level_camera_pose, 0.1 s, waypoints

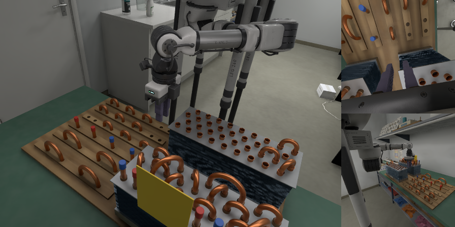R 2 402 534, 1 100 0, 54 0 84, 22. Base. Camera 596, 4 59 80, 100 -7 0
R501601383501600500554500584022 B500500500

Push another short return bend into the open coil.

R488621388501600500554500584022
